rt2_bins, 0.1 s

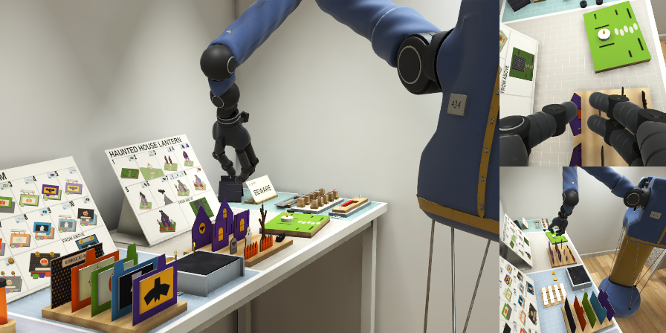R 337 -752 194, -30 -42 -86, -53 82 -22, 12, tips 0 -18 177, 15 17 178, -15 17 178. Base. Camera 1143 1126 551, -41 -90 -17, -91 41 0

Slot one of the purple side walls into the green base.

0 129 129 126 129 134 128 235 128 128 128 128 128 128 128 128 128 128 128 128
